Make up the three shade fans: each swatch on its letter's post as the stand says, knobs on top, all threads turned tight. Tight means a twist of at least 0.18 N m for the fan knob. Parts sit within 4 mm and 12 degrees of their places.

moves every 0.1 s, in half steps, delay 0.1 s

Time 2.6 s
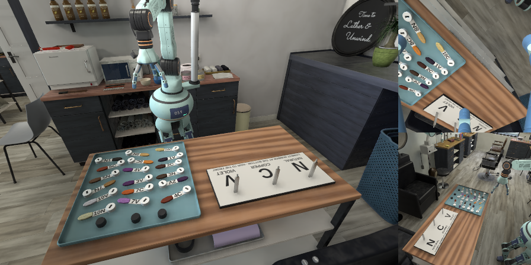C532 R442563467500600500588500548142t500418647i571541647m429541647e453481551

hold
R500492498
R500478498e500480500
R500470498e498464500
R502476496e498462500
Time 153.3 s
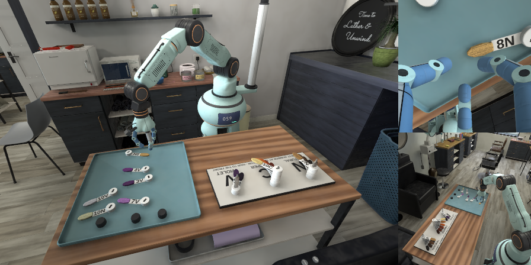C532 R433623427500600500448500586037t500473646i523513646m477513647e487516480

R405514524500534500500
R424512518500528502500
R446508512500520502500
R471504507500510502500
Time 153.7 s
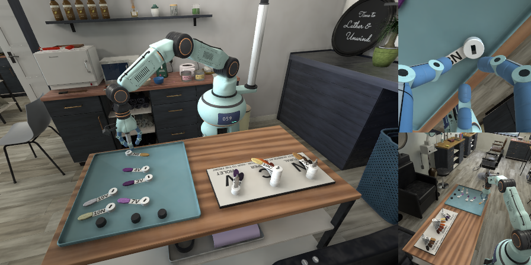C532 R413626432500600500471500596037t500473646i523513646m477513647e475528482

hold
hold
hold
hold
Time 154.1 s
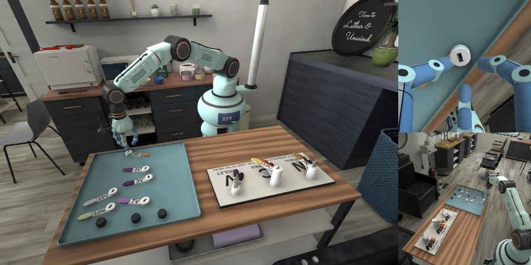C532 R410626433499600500475500597037t500473646i523513646m477513647e473530482

R499518490
R498534482
R498536486
R499526494
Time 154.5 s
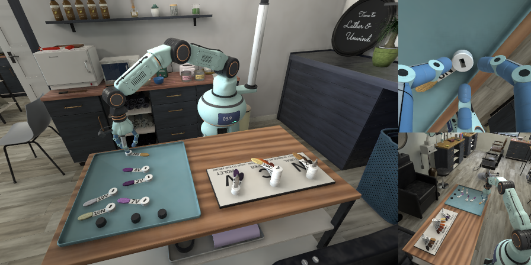C532 R410630431499600500475499597037t500473646i523513646m477513647e473534481

R500518500
R500512500
hold
hold
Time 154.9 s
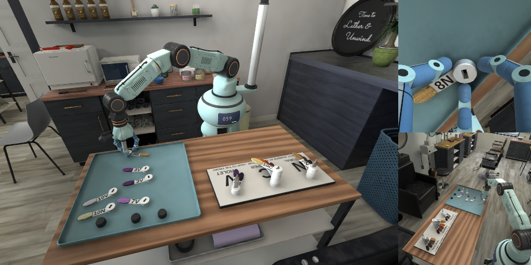C532 R409634430499600500475499597037t500473646i523513646m477513647e472537480

hold
Rt500505500i496498500m504498500
hold
Rt500505500m504498500
Rt500505500i496498500m504497500
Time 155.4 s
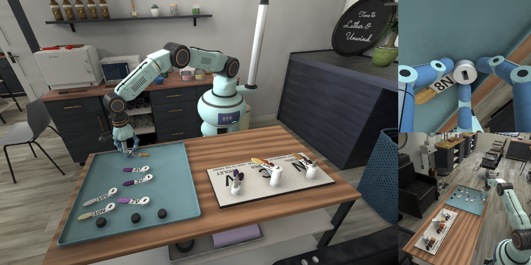C532 R409634430499600500475499597032t500477646i521512646m479512647e472537480

Rt500505500i496498500m504497500
Rt500504498i495497498m506497497
Rt500512494i484491492m517490491
Rt500520488i474485483m526485482
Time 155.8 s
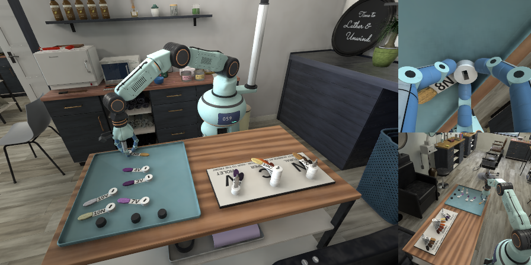C532 R409634430499600500475499597027t500480647i519511647m481511647e472537480

R500498500t500522488i472484481m528484481
R500480500
R502460500i473485482
R519448496500494500500
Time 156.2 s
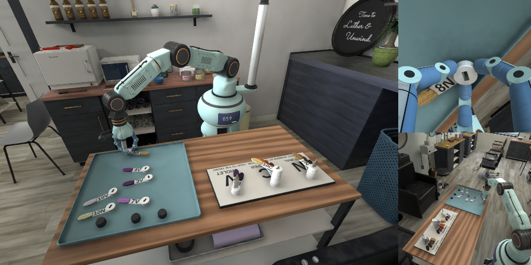C532 R409632430499600500475500597024t500481645i518510646m482511646e472536480

R539446492500486500500
R568458483500476500500
R593472480500468500500
R605482477500462498500
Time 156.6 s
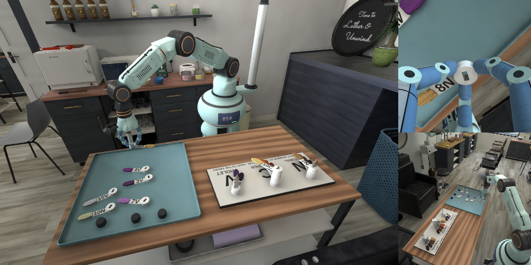C532 R420622427499600500463500593024t500481645i518510646m482511646e478525481

R607486475502462498500
R607488475502464498500
R607488475500464500500
R605488477500464500500
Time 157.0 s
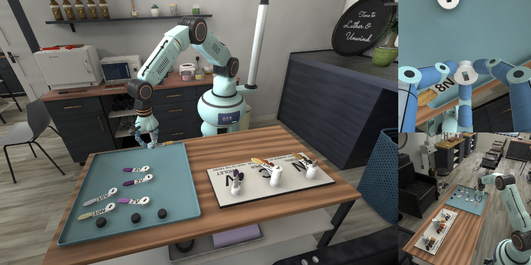C532 R443619422499600500438499579024t500481645i518510646m482511646e491513479

R607488477500462498500
R607488475500462498500
R605488475500464498500
R605490475502464498500t500520489i472486482
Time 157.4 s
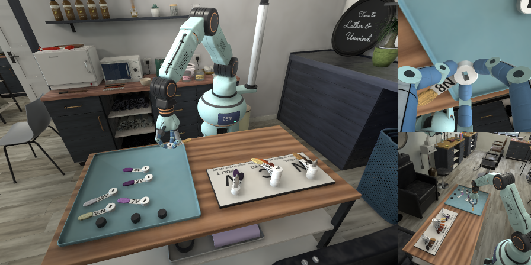C532 R466616416499600500419499558024t500481645i518510646m482511646e504505477

R607488475502464498500
R607488475500464500500
R605488475500464500500
R605490477500464498500
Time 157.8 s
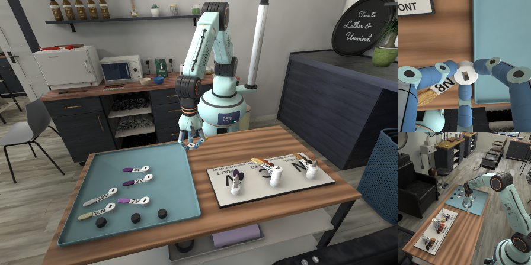C532 R490614411498600500406498534024t500481645i518510646m482511646e516501476

R607488475500462498500
R607488475500462498500
R605490475500464498500
R605490477500464498500
